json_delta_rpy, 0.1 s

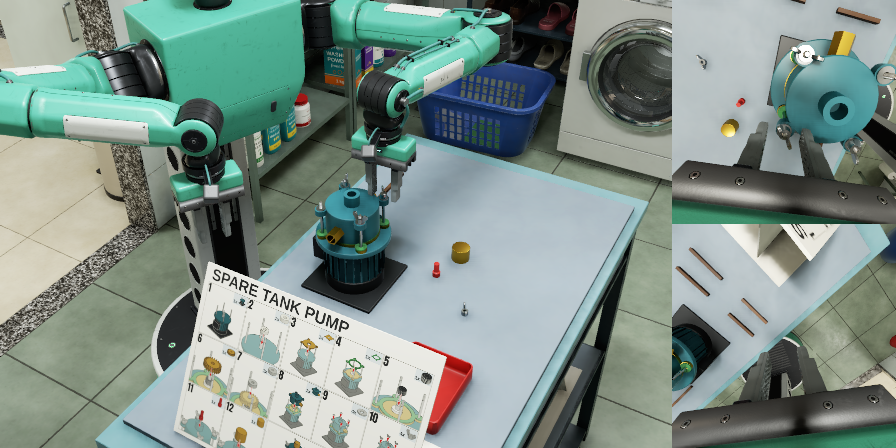R 519 -264 260, -1 -1 -100, -16 -99 1, 32. L 550 75 216, 0 0 -100, -89 -45 0, 38. Base. Camera 1564 -676 1123, -67 42 -61, 56 83 -4

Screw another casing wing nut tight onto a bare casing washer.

{"left": {"position": {"x": -0.1, "y": 0.0, "z": 0.5}, "rotation": {"roll": 0.0, "pitch": 0.0, "yaw": 9.5}}}
